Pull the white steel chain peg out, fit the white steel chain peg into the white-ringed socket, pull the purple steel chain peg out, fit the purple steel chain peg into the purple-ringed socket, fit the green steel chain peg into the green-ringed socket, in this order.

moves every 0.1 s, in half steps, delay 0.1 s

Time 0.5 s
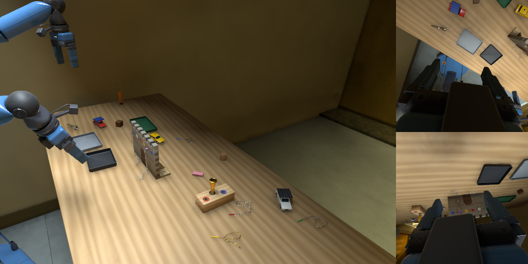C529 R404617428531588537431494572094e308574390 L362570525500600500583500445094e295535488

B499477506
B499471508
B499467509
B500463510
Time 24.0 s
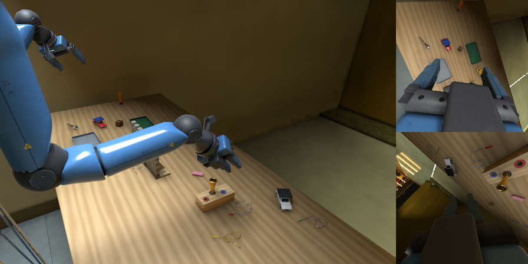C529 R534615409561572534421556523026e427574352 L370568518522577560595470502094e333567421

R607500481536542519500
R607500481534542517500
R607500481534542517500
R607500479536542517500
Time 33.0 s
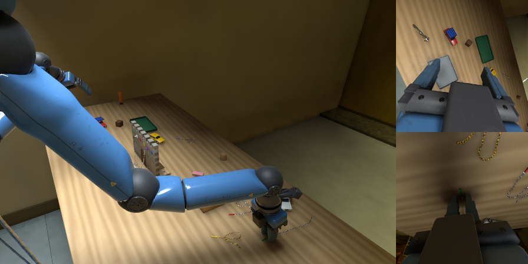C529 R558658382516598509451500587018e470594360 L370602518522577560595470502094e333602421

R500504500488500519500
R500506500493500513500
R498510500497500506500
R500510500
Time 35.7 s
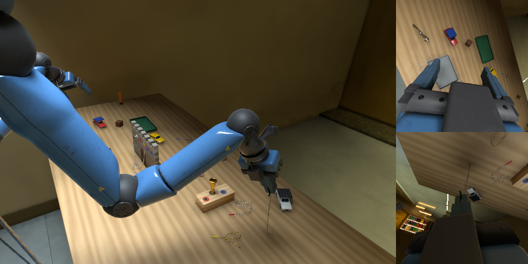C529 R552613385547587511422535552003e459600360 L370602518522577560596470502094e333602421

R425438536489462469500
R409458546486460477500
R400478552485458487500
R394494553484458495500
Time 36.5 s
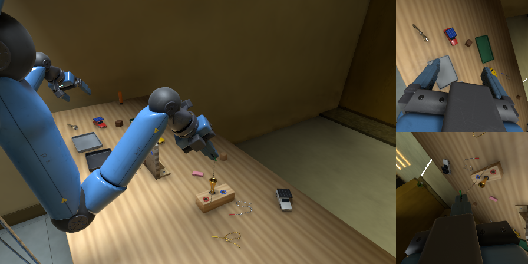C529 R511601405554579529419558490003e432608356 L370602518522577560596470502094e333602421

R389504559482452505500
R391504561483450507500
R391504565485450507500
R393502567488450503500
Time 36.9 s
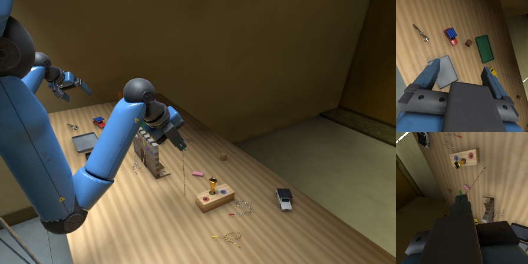C529 R487602418539585535428552455003e427609355 L370602518522577560596470502094e333602421

R395502569492448499500
R395502571498446494500
R398502573503448490500
R402502574507448487500
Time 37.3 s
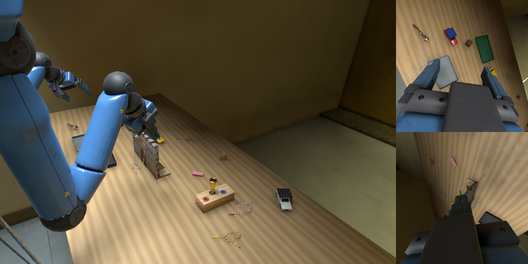C529 R464602433527586543452551429003e425609356 L370602519522577560596470502094e333602421

R406502578509448487500
R410502582509448485500
R417504585501450486500
R425504588493452489500
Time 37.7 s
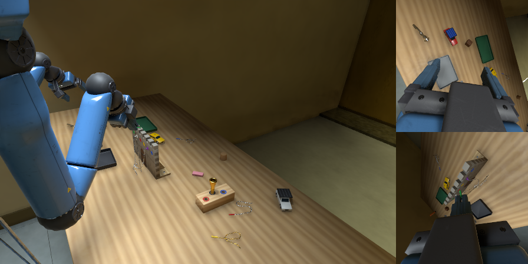C529 R444603450518581556488558420003e423609357 L370602518522577560596470502094e333602421

R437506585481454490500
R446508581471458492500
R452518574465460493500
R455532568465460493500
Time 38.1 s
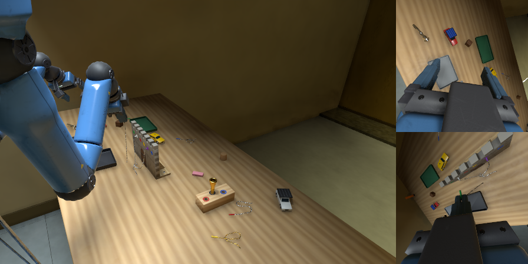C529 R431605468506589546519544412003e424605377 L370602518522577560596470502094e333602421

R460548555465460493500
R467562543465462493500
R473578534464468497500
R478590530462476501500
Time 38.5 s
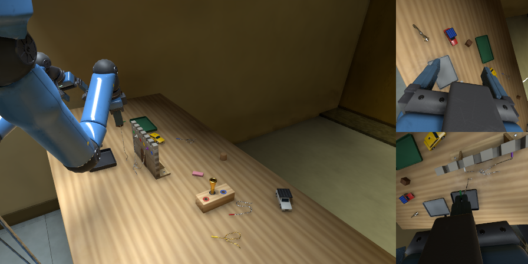C529 R423617479502598520547517413003e422597395 L370602518522577560596470502094e333602421

R494580531470486500500
R515562535482496499500 L500500500
R525534532492500501500
R526512520
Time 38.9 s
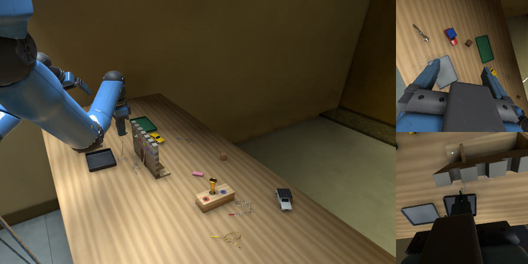C529 R423633486500600500555500416003e422589407 L370602519522577560595470502094e333602421

R519502510
R508498505
R502498502
hold
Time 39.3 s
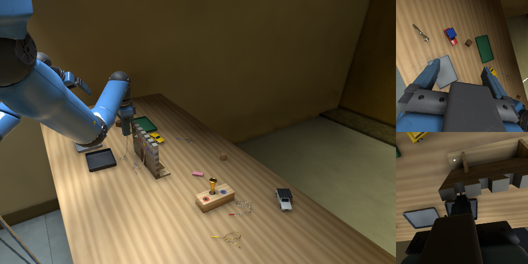C529 R426633489500600500555500416003e424586410 L370602518522577560596470502094e333602421

hold
hold
hold
hold
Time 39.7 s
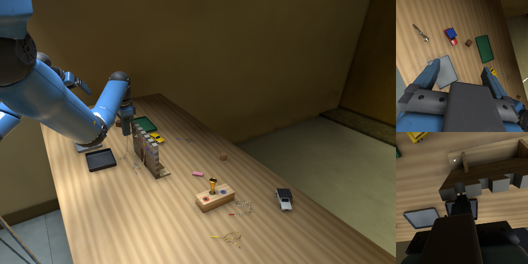C529 R426633489500600500554500416003e424586410 L370602518522577560595470502094e333602421

hold
hold
R502500500
R504500502
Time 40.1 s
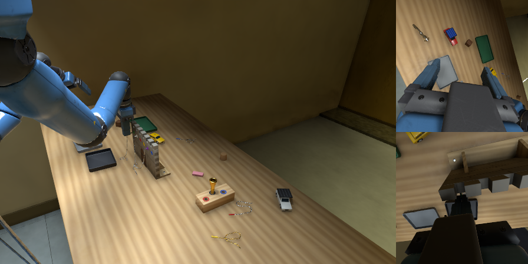C529 R426633489500600500554500416003e424586410 L370602518522577560595470502094e333602421

R508498503
R508498503
R506500503
R504500504
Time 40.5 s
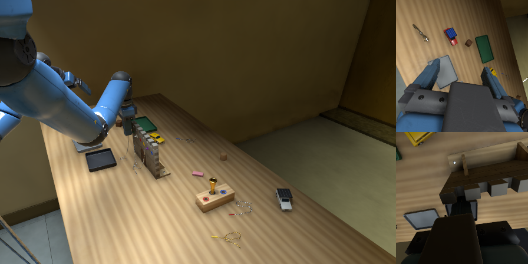C529 R428633489500600500554500416003e424586410 L370602518522577560595470502094e333602421

R506498503
hold
hold
hold
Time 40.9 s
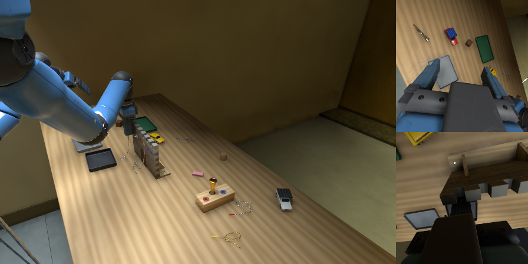C529 R428633490499600500555500416003e425585411 L370602518522577560595470502094e333602421

R502498502
R498498500
R498498498
hold
R500498500
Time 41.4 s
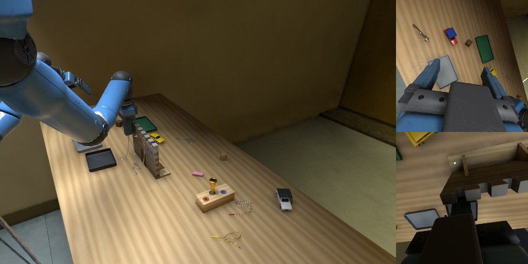C529 R428633490500600500554500416003e424585410 L370602519522577560596470502094e333602421

R502498502
R504500504
R506500503
hold
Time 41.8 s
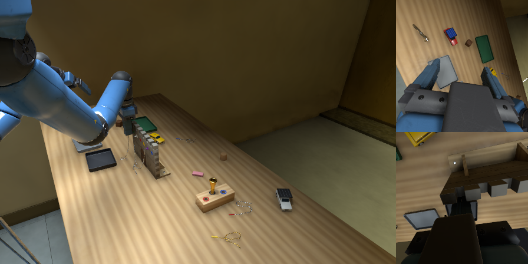C529 R428633490500600500554500416003e424585411 L370602518522577560595470502094e333602421

hold
hold
hold
R504500502
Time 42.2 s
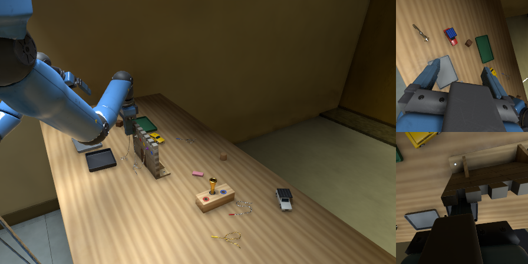C529 R429633490500600500555500416003e425585411 L370602519522577560595470502094e333602421

R508500503
R510500505
R513500507
hold
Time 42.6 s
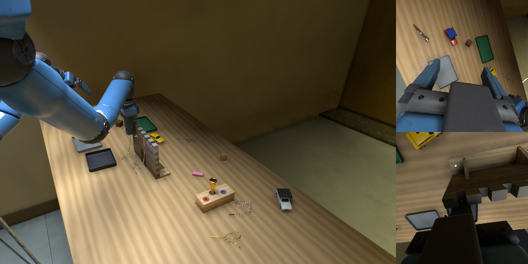C529 R430633491500600500555500416003e425584412 L370602518522577560595470502094e333602421

hold
R504500502
R502500500
hold
hold
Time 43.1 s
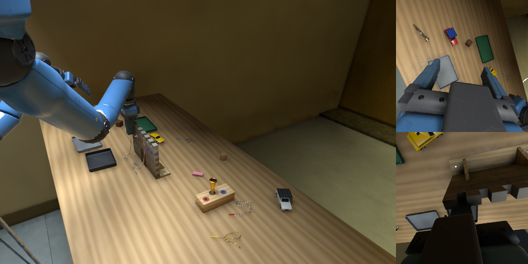C529 R430633491500600500555500416003e425584412 L370602518522577560595470502094e333602421

hold
R502500500500500500513
hold
hold
hold
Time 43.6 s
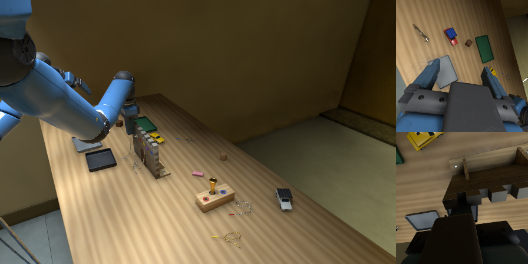C529 R430633491500600500555500416008e425584412 L370602518522577560595470502094e333602421

hold
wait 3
R489500493500500500524
R479500484500500498500
R470500480503500494500
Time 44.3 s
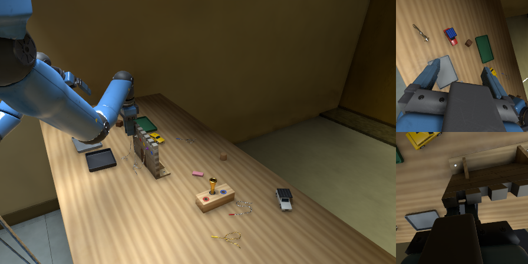C529 R429633490500600500554500416016e425584411 L370602519522577560595470502094e333602421

R470498480509500487500
R468496481514500479500
R468494481518500472500
R468490481520500470500
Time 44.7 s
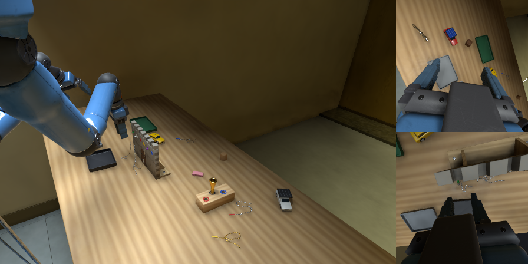C529 R422633486513599508554500416040e420590404 L370602518522577560595470502094e333602421

R472486480520500470500
R474482482518500470500
R477480484518500470500
R479478486518500472500
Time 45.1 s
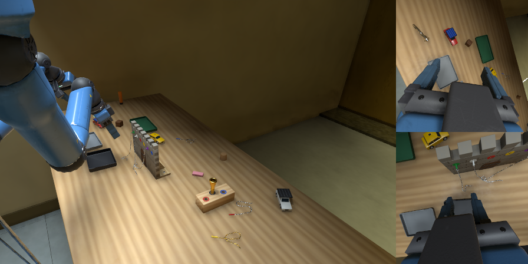C529 R416629482534591522554500416040e413596394 L370602518522577560595470502094e333602421

R481480488516500477500
R485486491511500483500
R492492495507500487500
R498494498
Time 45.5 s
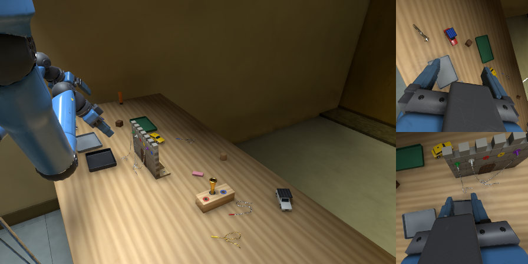C529 R412626479548582531554500416040e409599388 L370602518522577560595470502094e333602421

hold
hold
R500500500
hold
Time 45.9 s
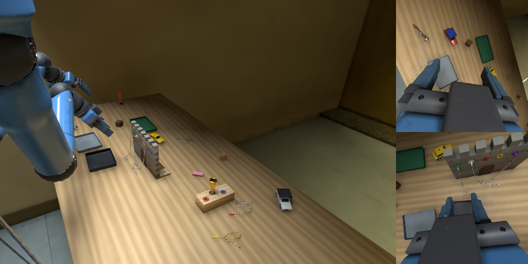C529 R412625479549581532555500416040e408599388 L370602518522577560595470502094e333602421

hold
hold
hold
hold
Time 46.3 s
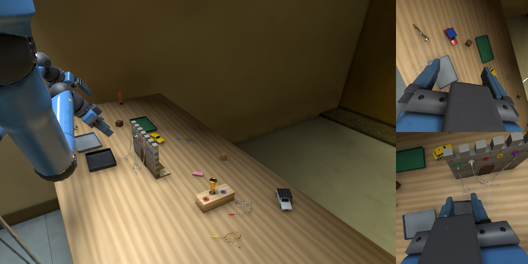C529 R412625479549581532555500416040e408599388 L370602518522577560595470502094e333602421

hold
hold
hold
hold
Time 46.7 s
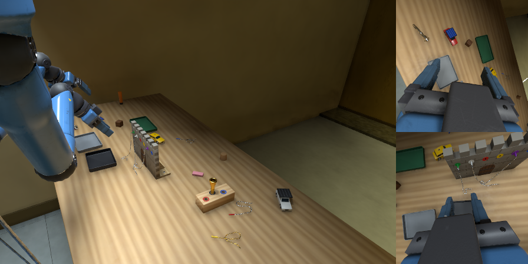C529 R412625479549581532555500416040e408599388 L370602518522577560595470502094e333602421

done
